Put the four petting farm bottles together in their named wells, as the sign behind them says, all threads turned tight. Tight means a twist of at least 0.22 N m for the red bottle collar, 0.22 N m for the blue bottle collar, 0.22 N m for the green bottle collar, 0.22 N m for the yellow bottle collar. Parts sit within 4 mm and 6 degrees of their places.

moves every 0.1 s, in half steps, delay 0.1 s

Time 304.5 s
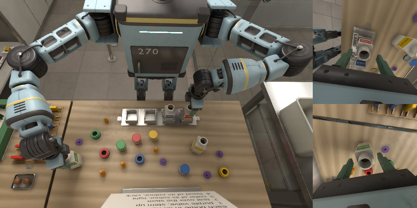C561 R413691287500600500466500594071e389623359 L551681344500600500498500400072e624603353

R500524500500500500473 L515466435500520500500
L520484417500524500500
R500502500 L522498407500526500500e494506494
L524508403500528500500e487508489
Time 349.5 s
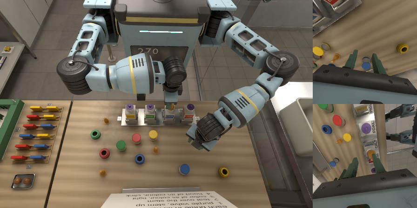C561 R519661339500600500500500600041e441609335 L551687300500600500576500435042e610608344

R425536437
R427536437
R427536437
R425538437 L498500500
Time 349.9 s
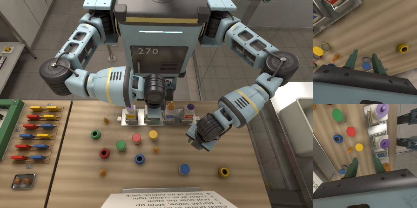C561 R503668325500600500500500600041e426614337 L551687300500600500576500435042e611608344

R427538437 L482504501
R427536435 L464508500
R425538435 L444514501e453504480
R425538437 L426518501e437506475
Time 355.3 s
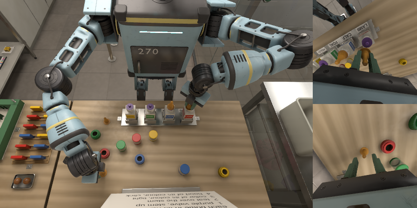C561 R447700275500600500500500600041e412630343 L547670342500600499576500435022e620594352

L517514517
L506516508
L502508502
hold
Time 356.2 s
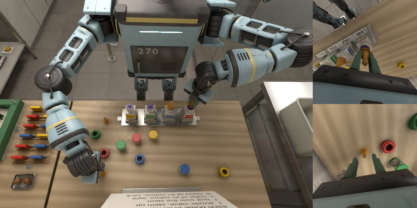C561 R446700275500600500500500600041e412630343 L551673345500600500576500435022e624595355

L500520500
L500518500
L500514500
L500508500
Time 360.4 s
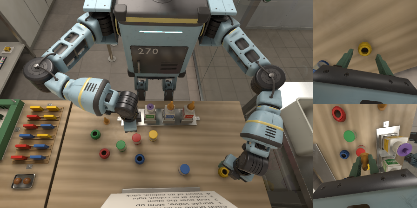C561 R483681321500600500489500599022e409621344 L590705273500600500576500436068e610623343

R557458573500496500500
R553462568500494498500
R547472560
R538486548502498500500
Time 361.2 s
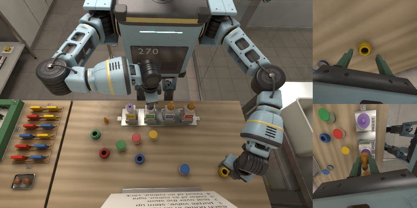C561 R501671346500600500483500599022e424615338 L590705273500600500576500436068e611623343

hold
hold
hold
R500512500
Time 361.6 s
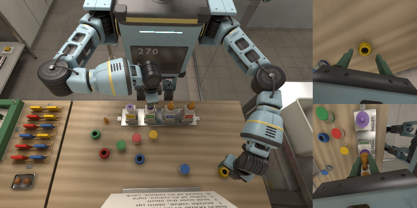C561 R502673346500600500483500599022e424616337 L590705273500600500576500436068e611623343

R498522500
R498524500
R500522498
R500518498
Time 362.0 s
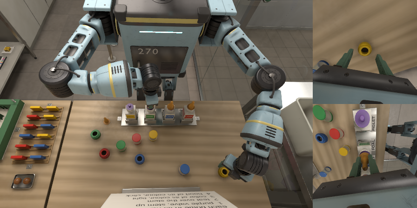C561 R501677346500600500483500599022e424618337 L590705273500600500576500436068e611623343

R500514500
R500508500
hold
hold
R500502500500500500511
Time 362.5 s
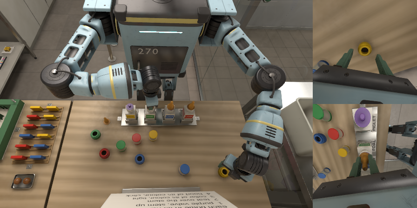C561 R502679346500600500483500599022e424620337 L590705273500600500576500436068e611623343

hold
hold
hold
hold
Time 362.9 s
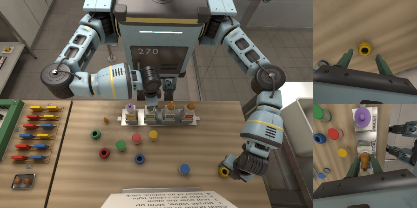C561 R502679346500600500483500599033e424620337 L590705273500600500576500435068e611623343

hold
R500480500
R500458500500500500509
R500444500
R498444500500498500500e496462504
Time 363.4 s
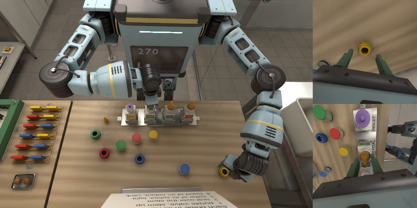C561 R502675346500600500483500599033e424617337 L590705273500600500576500436068e611623343

R486454499500494500500
R468472497500490500500
R446498497502484500500 L498502500
R428518495500478500500
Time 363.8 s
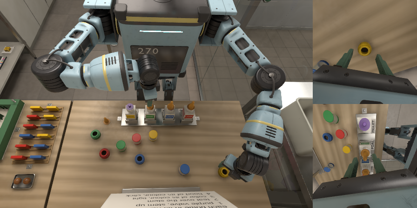C561 R498665346500600500479500598042e421611339 L590705273500600500576500435068e610623343

R414534494500474500500
R408542494500472502500
R406546494500472502500
R406546494500470502500
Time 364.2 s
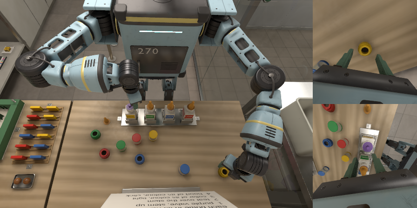C561 R480672344500600500461500592042e402617348 L590705273500600500576500436068e610623343

R404546494500470500500e419516572
R404546492500470500500e425512576
R408548494500470502500e437514575
R414552494500472502500
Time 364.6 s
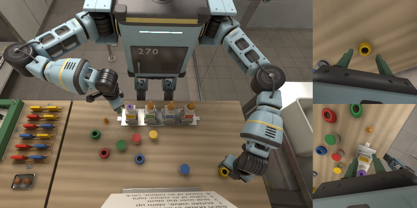C561 R459682342501600500441500581042e385621363 L589705273500600500576500436068e611623343

R434556495500476500500
R450558498500478500500
R470548499500484502500
R488536499500490502500
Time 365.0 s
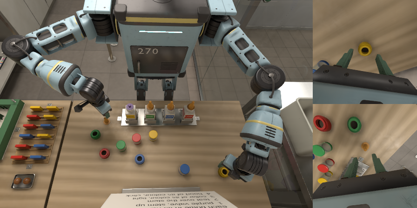C561 R444694341501600500427500568042e376625376 L589705273500600500576500435068e610623343

R498524498
R500512500500498500500
hold
R500500500
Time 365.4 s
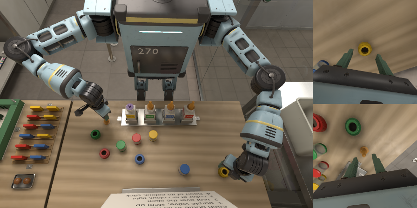C561 R442700341500600500423500564042e376627377 L590705273500600500576500436068e610623343

hold
hold
R502514498
R502532498
R502546498
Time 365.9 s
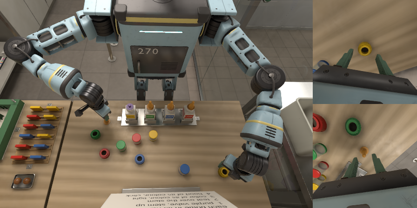C561 R443701341500600500424500564042e376627376 L590705273500600500576500436068e610623343

R500548498
R500544498
R500536500
R500524500
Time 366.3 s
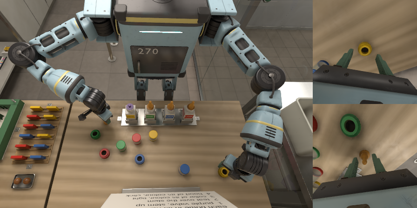C561 R443711340500600500424500564042e378631375 L590705273500600500576500436068e610623343

R500516500e504500496
R500508500e502496496
hold
hold
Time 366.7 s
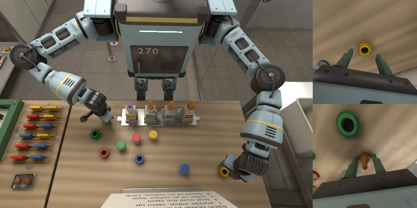C561 R443715340500600500424500564042e378632374 L590704273500600500576500435068e610623343

R500498500500500500476
hold
hold
hold
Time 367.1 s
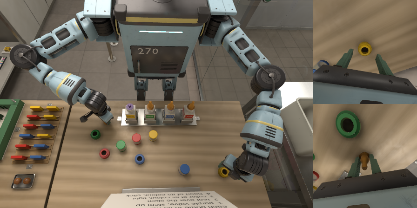C561 R443715340500600500424500564022e378632374 L590705273500600500576500436068e610623343

hold
R500500500500500500495
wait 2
R500480500500498500500
R502456500500496500500
R506430500500492500500
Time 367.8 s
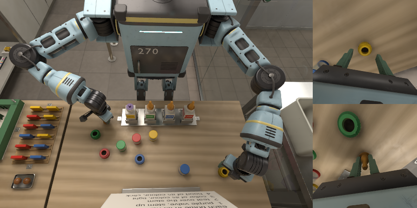C561 R443712341500600500423500564021e378632374 L589705273500600500576500435068e610623343

R512412501500486500500
R522400503500482500500
R534398504500482500500
R550404506500482500500e522460461
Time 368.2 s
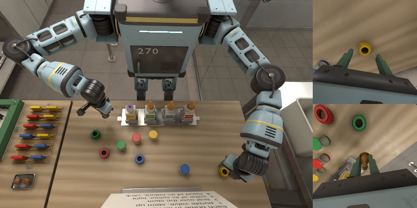C561 R446692341500600500416500555021e377625375 L590705273500600500576500436068e610623343

R564414507502482500500
R579428510502482500500
R589444512500484500500
R585464512500486500500
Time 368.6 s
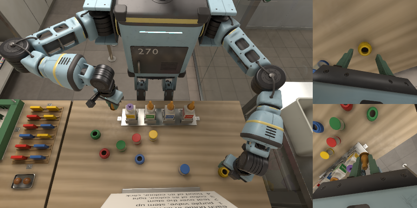C561 R461674343500600500410500543021e384617364 L590705273500600500576500436068e611623343

R574480509500488500500
R554496505500490498500e546492462
R534506504500494498500
R516510503
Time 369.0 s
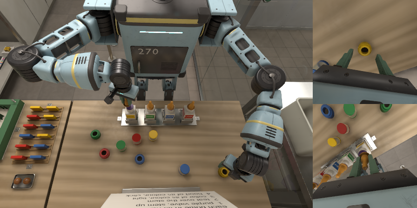C561 R476671345500600500406500535021e397614351 L590705273500600500576500436068e611623343

R504508502
R500504500
hold
hold
hold
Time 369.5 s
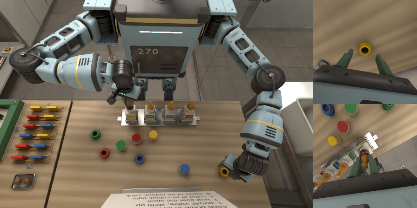C561 R477672346500600500406500535021e399615350 L590705273500600500576500436068e611623343

R500510498
R500522498
R500524500
R500520500
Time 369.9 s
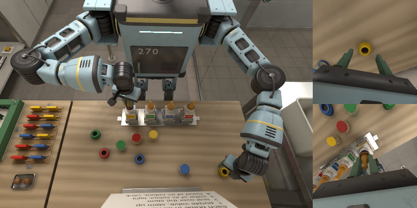C561 R477675346500600500406500535021e399616350 L590705273500600500576500436068e611623343

R500516500
R500514500
R500510500
hold
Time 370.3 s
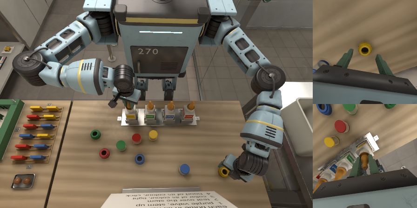C561 R477679345500600500406500535021e399619350 L590705273500600500576500436068e611623343

hold
R500502500500500500511
hold
hold
hold
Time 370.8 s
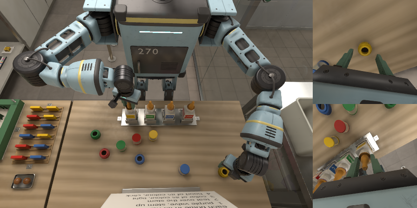C561 R477679345500600500406500535032e399619350 L590705273500600500576500436068e611623343

hold
hold
R500480500
R500458500500498500535
R494442496500494500500
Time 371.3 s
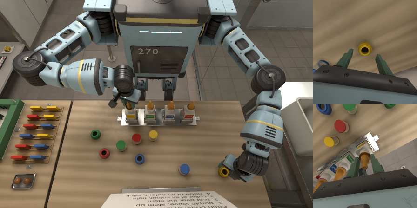C561 R477677345500600500406500535032e399618350 L590705273500600500576500436068e611623343

R486438493500490500500
R471446485500486500500
R453464476502484500500
R434484467502480500500e452494544
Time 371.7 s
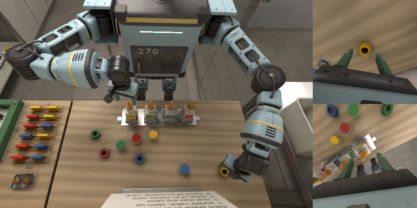C561 R473665344500600499404500528067e396612352 L590705273500600500576500436068e611623343

R418502460500476502500e446502555
R412518456500476502500e448514554
R412530456500474500500e454520552
R416542458500474500500
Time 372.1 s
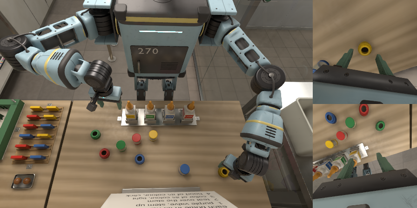C561 R457664335500600500401500511067e385613364 L590704273500600500576500435068e610623343

R420548460498474502500
R430564465500474502500
R441576471500474502500
R455584476500474500500
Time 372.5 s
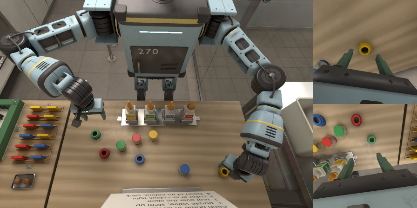C561 R440676326500600501400500491067e378618373 L590704273500600500576500436068e611623343

R467590482498474500500
R477584489498478500500
R488572495500482500500e504518496
R496554498500486500500e506510494
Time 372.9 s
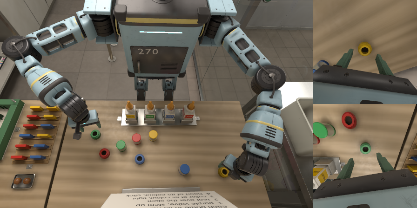C561 R432695322500600500404500473067e377625375 L590705273500600500576500436068e611623343

R498540500498492502500
R500522500
R500510500500498500500
hold
